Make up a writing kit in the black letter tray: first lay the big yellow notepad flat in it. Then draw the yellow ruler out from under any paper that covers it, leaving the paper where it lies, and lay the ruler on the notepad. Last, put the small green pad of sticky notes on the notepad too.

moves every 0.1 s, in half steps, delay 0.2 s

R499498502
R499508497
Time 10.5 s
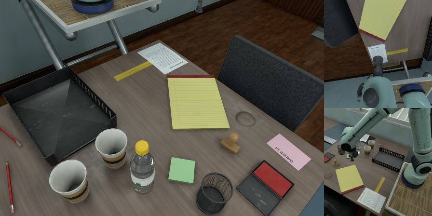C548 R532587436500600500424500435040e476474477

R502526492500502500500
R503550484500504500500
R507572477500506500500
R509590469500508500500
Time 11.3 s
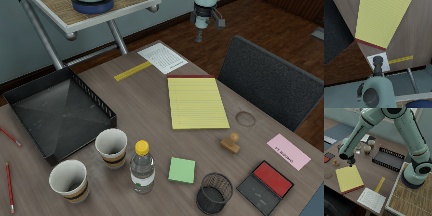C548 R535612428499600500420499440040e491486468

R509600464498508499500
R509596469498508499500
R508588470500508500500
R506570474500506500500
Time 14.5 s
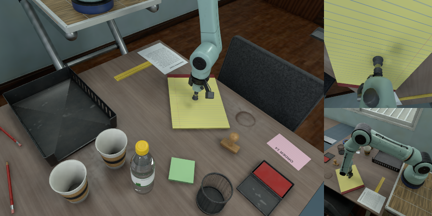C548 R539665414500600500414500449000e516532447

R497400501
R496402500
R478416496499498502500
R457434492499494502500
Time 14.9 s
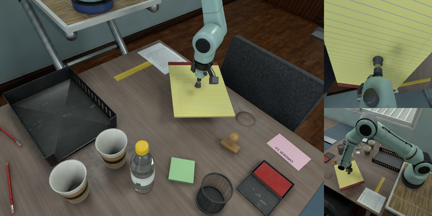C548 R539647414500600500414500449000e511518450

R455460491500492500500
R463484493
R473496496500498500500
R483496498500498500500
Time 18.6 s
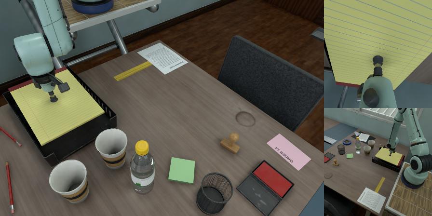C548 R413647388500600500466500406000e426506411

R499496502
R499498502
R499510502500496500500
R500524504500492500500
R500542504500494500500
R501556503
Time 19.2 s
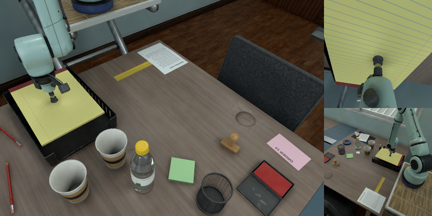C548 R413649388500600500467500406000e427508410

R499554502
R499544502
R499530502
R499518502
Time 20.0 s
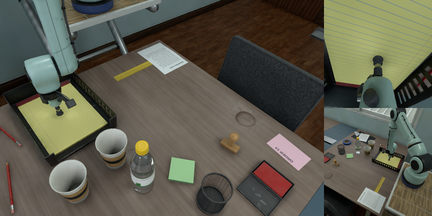C548 R413666389500600500469500405000e432524401

hold
hold
hold
hold
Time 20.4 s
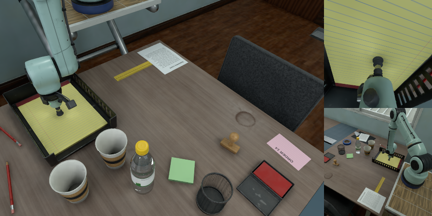C548 R413666388500600500469500405040e432525400

hold
R499482502
R501462503
R502438505
R505418509500502500500
R519416525500508500500
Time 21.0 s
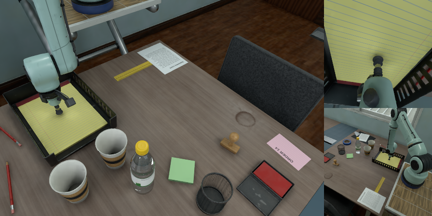C548 R413663388500600500469500405040e431521402

R541428544500516500500
R557456561500524500500
R564482574500528500500
R570494579500530500500
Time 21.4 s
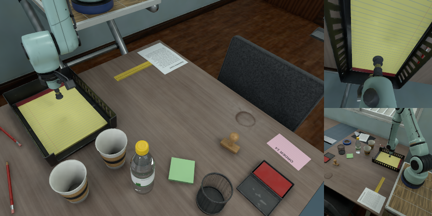C548 R418646394500600500463500407040e433504412

R570498579500530500500
R571498577500530500500
R571498577502530501500
R571498577503530499500
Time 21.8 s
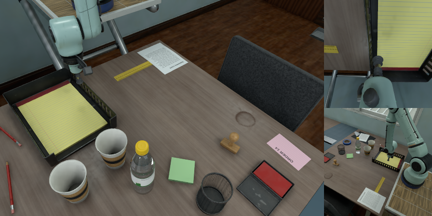C548 R433644410500600499444499417040e452502417

R569500578501530498500e550502520
R569498578500530500500e537504516
R571498577500530500500e535504515
R571498577501530498500e539506517
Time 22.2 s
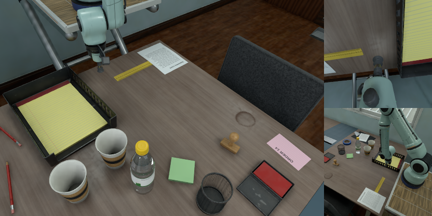C548 R448644427500600500426500433040e468503422

R569498576501532498500e544508519
R571500577500532500500e552510526
R571500577500530500500e556510532
R569500578503530499500e556510536
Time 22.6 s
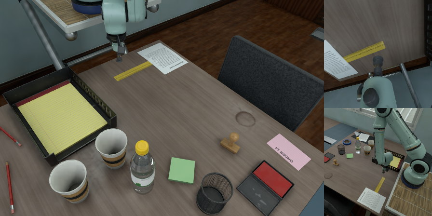C548 R462644442500600500414500449040e478504427

R566504575501528498500
R555524560501524498500
R539544544501518498500
R519546525500510500500
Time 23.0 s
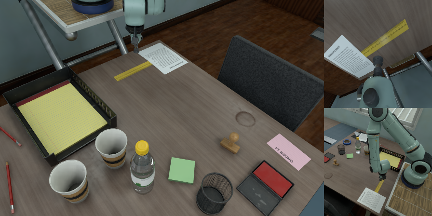C548 R480644460500600500404500473040e491507435

R506536510
R501522503
R499512502
hold
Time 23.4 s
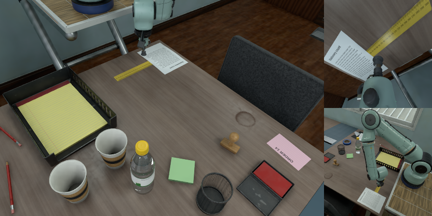C548 R485654467500600500402499482040e498520431

hold
hold
R499518502
R500538500500500500460
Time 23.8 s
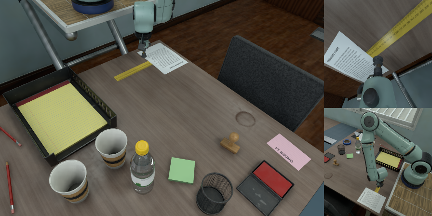C548 R485655467500600500402500482040e499522430

R500548500
R499550502e505566471
R501540503e500552478
R499524502e501530489
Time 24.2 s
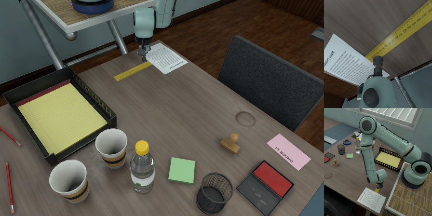C548 R486661466500600500402500482040e501531426

Re502512496
hold
hold
R497492501496500505500
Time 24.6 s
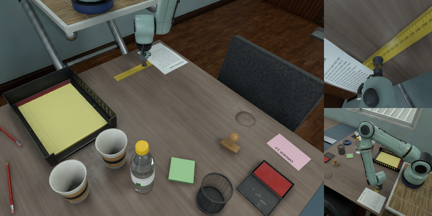C548 R486668467500600500402500482000e501538424

R496480498492500512500
R488470492488500514500
R476466481487500514500
R461472470490500511500
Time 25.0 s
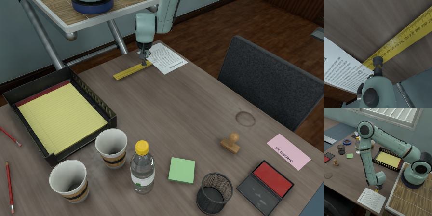C548 R485667466496600497402495482000e504536428

R452482461494500508500
R444486455495500506500
R439486452496500505500
R436488449
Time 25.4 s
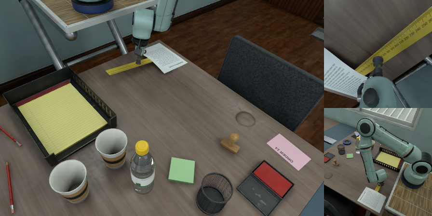C548 R478661460488599490403486483000e504528432

R437484447500500500500e433484447
R443466452506500492500e408452451
R456448458512502484500e388422465
R463442462513508482500e380414481
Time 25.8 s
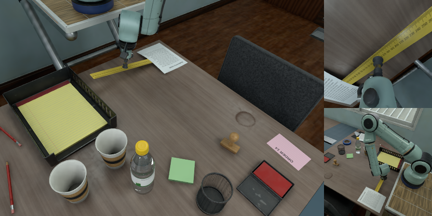C548 R464658448486598488403484483000e493525422

R468448462512516484500e385422493
R469466463507526490500
R472484466504532495500
R478494472501528498500
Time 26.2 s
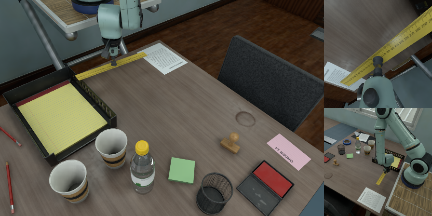C548 R456647439498600498401498488000e468508417

R482498478500522500500
R488498488500516500500
R495498493500510500500
R497498496
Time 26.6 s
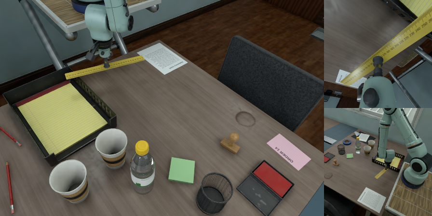C548 R450645433500600500400500509000e458505416

hold
hold
hold
hold
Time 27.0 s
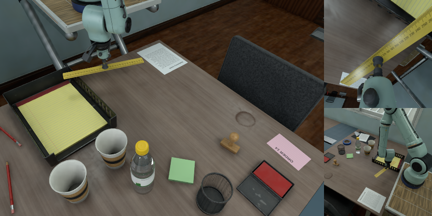C548 R450645431500600500401500513000e457504416

hold
R501500503
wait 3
R491498491498512499500
R483498480498524499500
R476498472500530500500
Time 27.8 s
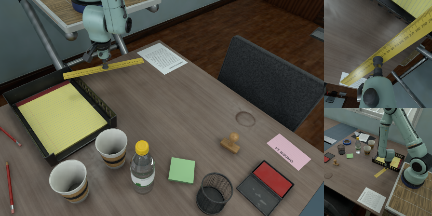C548 R450645431500600500401500513000e457504416

R474498467500534500500
R474498467500536500500
R473498464500536500500
R473498464500536500500
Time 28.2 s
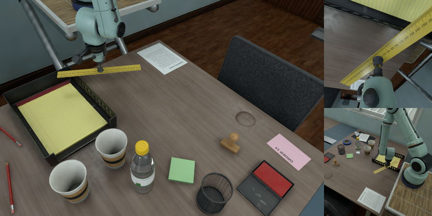C548 R446645427500600500405500531000e452504415

R472498466500536500500
R474498467500536500500
R474498467500536500500
R474498467500536500500
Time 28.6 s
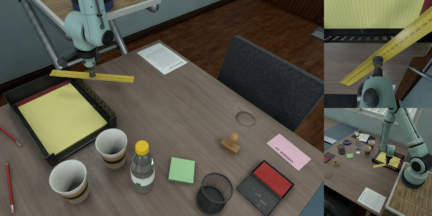C548 R439645418500600500419500559000e449504415

R472498466500536500500
R474498467498536499500
R474498467497536501500
R474498467500536500500
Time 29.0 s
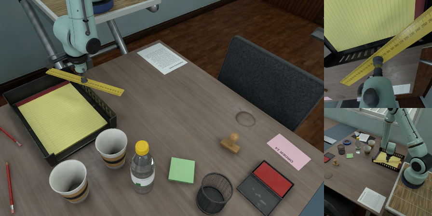C548 R434645411500600501436500577000e450505414

R475500465500534500500
R474508467500534500500
R477522471500532500500
R485546481500520500500
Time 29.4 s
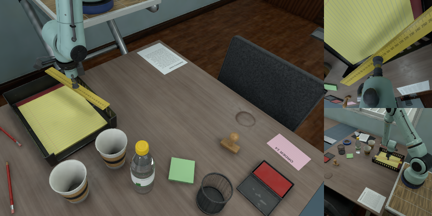C548 R428645403500600500460500592000e452507413

R494566495
R499566502
R499554502497500501500
R499538502
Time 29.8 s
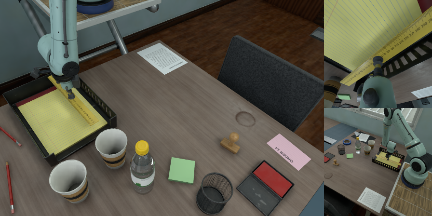C548 R424655397500600501478499598000e449517406

R500526500
R501516503
R499506502500500500530
R499504502
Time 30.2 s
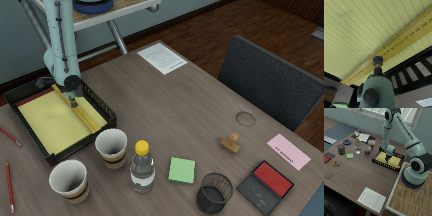C548 R424665397500600500478500598000e443525401

hold
hold
hold
hold
